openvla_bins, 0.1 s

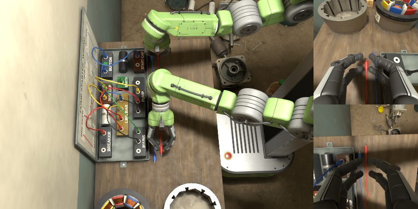R 3 -218 1322, 2 16 99, 100 -3 -1, 12, tips 18 -14 147, 18 14 147, -18 14 146, -18 -14 146. L 19 149 1238, 3 90 44, -100 3 2, 12, tips 18 14 147, 18 -14 147, -18 -14 147, -18 15 147. Base. Camera 1274, -2 -33 -94

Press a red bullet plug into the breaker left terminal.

128 128 128 128 128 128 24 128 128 128 128 128 128 128 128 128 128 128 128 128 131 134 128 128 128 26 128 128 128 128 128 128 128 128 128 128 128 128 128 128 128
